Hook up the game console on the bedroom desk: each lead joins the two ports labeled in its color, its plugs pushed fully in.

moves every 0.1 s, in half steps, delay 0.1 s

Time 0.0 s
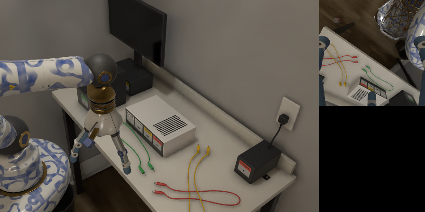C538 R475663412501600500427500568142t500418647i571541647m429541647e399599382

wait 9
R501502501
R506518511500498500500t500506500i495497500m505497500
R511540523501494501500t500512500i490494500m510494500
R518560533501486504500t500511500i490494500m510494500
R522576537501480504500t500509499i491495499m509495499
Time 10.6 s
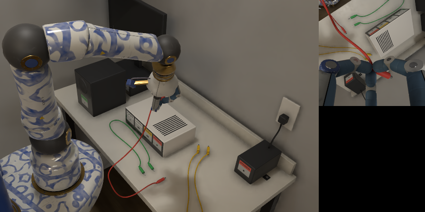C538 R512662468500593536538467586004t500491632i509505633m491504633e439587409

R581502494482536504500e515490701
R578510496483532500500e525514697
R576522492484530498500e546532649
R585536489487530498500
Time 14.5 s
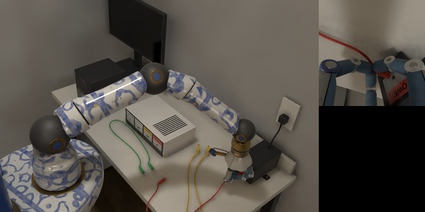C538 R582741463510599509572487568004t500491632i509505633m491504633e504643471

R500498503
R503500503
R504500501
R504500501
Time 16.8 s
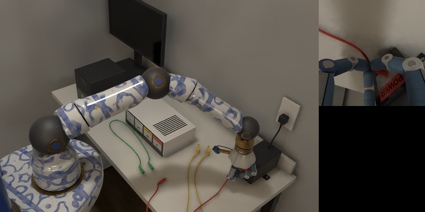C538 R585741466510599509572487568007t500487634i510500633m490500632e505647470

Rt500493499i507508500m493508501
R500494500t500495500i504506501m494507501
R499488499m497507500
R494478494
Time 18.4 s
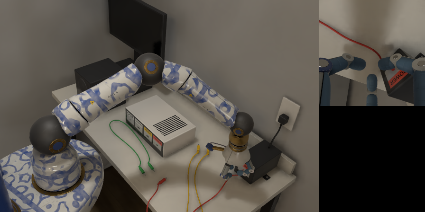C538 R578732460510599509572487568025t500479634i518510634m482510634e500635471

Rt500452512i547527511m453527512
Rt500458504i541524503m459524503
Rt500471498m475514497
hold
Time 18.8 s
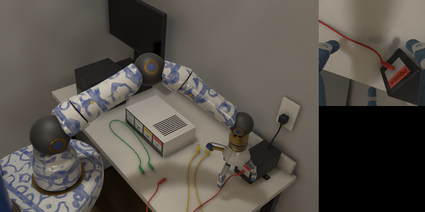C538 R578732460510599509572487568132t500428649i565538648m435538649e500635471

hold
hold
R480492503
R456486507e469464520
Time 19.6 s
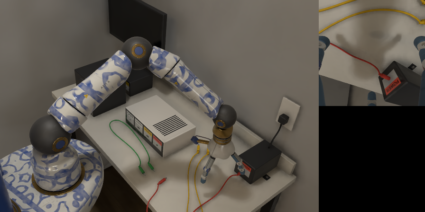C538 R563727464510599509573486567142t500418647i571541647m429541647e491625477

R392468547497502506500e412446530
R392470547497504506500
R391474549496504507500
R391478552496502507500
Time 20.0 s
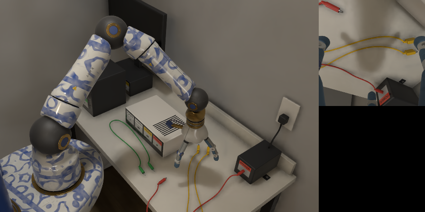C538 R540721474508599507575489566142t500418647i571541647m429541647e472613483

R392482553494502506500e407468513
R391484552494504506500e405474512
R389490553496504507500e409478505
R391496554496504507500e414484501
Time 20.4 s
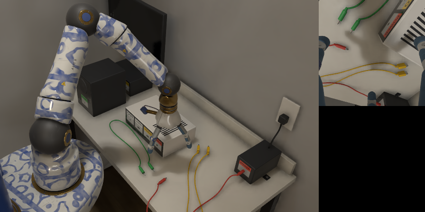C538 R516717486505600504576493564142t500418647i571541647m429541647e452605485

R394504554494504506500e418492502
R395512556494504506500e425498504
R401526553497502506500e436506509
R412536550499502504500
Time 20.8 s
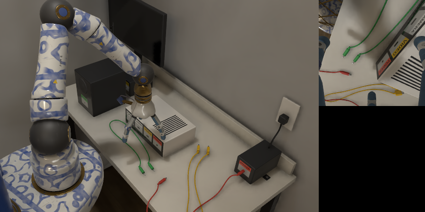C538 R494719498502600501578498562142t500418647i571541647m429541647e434603485

R436546543499502504500
R459552535
R486546523
R501532513
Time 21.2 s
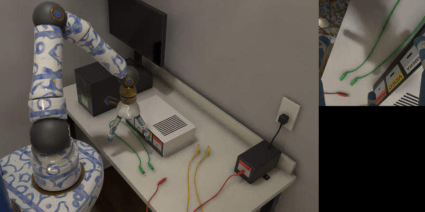C538 R481729507500600500579500561142t500418647i571541647m429541647e426607490

R506516506
hold
hold
R500500500
R501504501
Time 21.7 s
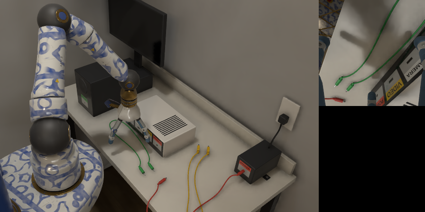C538 R482732508500600500579500562142t500418647i571541647m429541647e428610493

R503516503
R504530504
R507544507e514532528
R510548510
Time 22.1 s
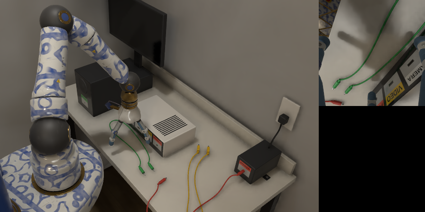C538 R482736508500600500579500561142t500418647i571541647m429541647e430612495

R514534511
R517516511
R518504516
R520500517
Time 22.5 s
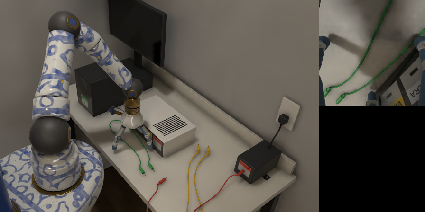C538 R485743510500600500579500562142t500418647i571541647m429541647e434618500

R525500520
R535500527
R546500536i502506498m499506499
R553500540i502507498m499510499
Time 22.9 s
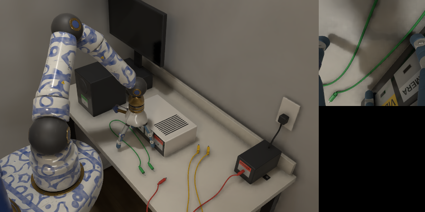C538 R489743514500600500579500562142t500418647i570534648m429534648e436621502

R553498543i503508497m498508498
R556498543i503509497m498509498e524536519
R556500543i503510497m499509497
R556498543i502510497m498510497
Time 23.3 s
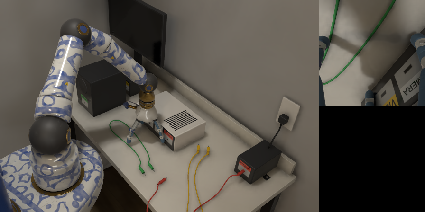C538 R499743522500600500579500562142t500418647i572535647m429535648e441627505

R556498543i502511497m498511497
R556498543i501511497m498512496
R551498540i501512497m499512496
R546498536i501512497m499512496
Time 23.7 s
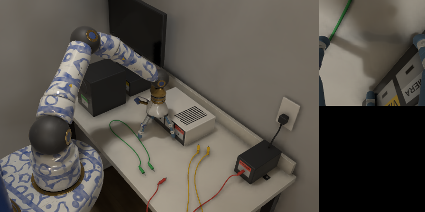C538 R510743530499600500579501562142t500418647i572538647m429538647e448634508

R541498530i501511497m499511497
R534498526
R525498520m498510497
R520498514i501509497
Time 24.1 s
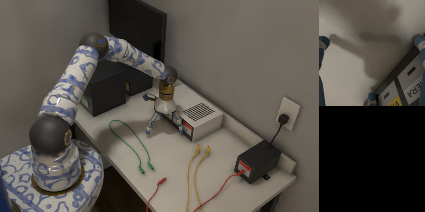C538 R517743536499600500579501562142t500418647i571542646m429542646e454639509

R514498509
Ri501508498
Rm499508498
hold
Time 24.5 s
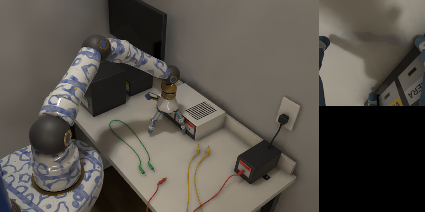C538 R519743537499600500579501562142t500418647i571543646m429543646e455641509

Ri500506498m498506498
R499494501500500497500m499505498
R487490496i500505498e477490503
R473488504501506499500i501504499m499503499
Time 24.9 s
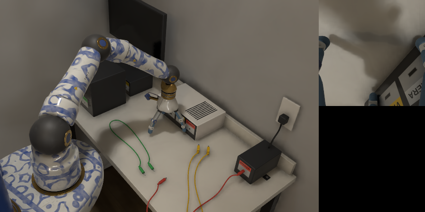C538 R519743537500600500579500562142t500418647i570545646m429546645e455640509

R460490522501512501500i501499500m499498501
R450490543501518504500i500495502m501494502
R440490559503522506500i499494502m501494502
R439490563503526509500
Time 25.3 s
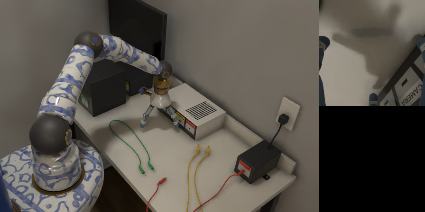C538 R510741544498600501585501553142t500418647i572545646m428544646e449639510

R443490559503530509500e474512508
R453492552504532510500i500499500e479512507
R461494544504532510500i500499500
R473496532504532510500
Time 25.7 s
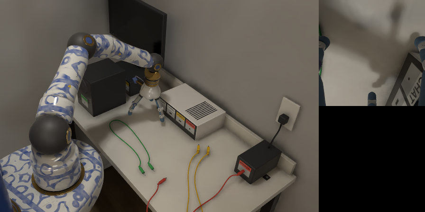C538 R498739556493600505594505533142t500418647i571542647m428542647e443641511

R479496527504534510500
R483496523504534510500
R487498518504532510500
R491498514506532509500
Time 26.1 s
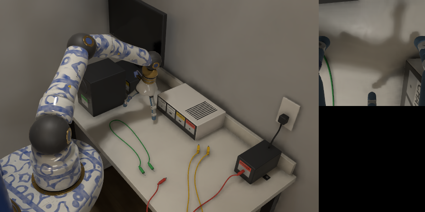C538 R493738562488599510599511509142t500419647i571541647m428542647e442641512

R491496514506534509500
R490496513504530510500
R493498510503526509500
R494500508503520506500e496502501
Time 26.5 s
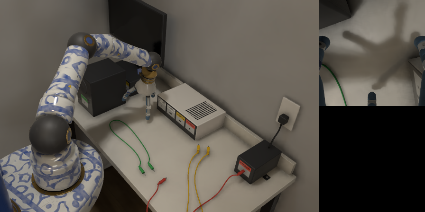C538 R491738565484597517597518487142t500419647i571541647m429542647e443640511

R496498507503514503500e491504503
R499498504501508501500e496502501
R500500500
hold
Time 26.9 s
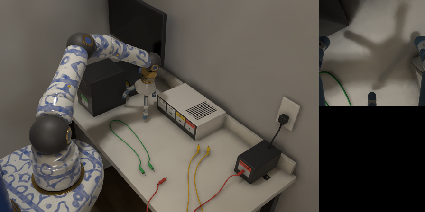C538 R491738566484597520595521478142t500419647i571541647m429542647e442641512

hold
R501498501
R510500510
R521500519
R532500530499500501500
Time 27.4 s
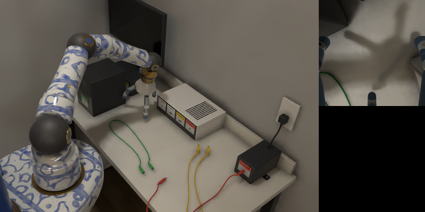C538 R491738567484597520595520478142t500419647i571541647m429542647e443641512

R535500538
R517502545
R490500549
R470498549
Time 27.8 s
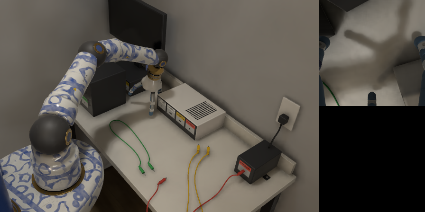C538 R497738575483597518595521478142t500419647i571541647m428542647e451649512

R463498548
R460500545
R463500539
R472500520
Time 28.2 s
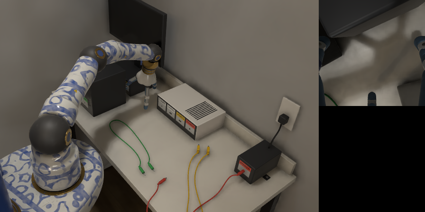C538 R490738585483597519595521478142t500419647i571541647m428542647e451654514

R479500501
R482498493501500501500
R485498490e476488501
R482500487t500499500
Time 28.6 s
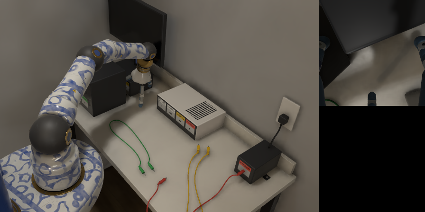C538 R484738587483597519595521478142t500419647i571541647m429542647e447653514

R473500481
R465502473t500495498
R458504469t500492497
R455504469t500490496
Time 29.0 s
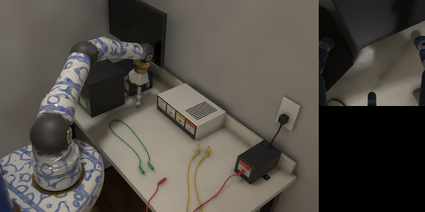C538 R481737584482596520594523475142t500425649i571541647m429542647e442649514

R455502471t500488496
R455500471t500487495
R456500473t500486494
R461500474t500485494e465482493
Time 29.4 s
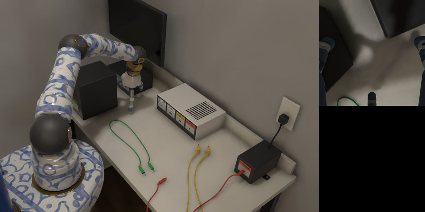C538 R473738579483596520594522475142t500424649i571541647m429542647e433643513

R468500479t500485494e469488494
R473498484t500485494
R479498487t500486494
R486498491
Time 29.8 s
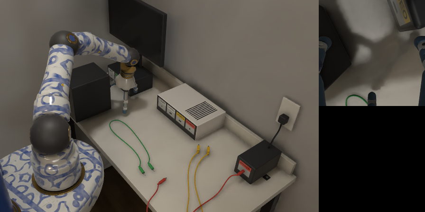C538 R468738575483597520595521475142t500420647i571541647m429542647e427640511

Rt500487494
hold
hold
Rt500491495
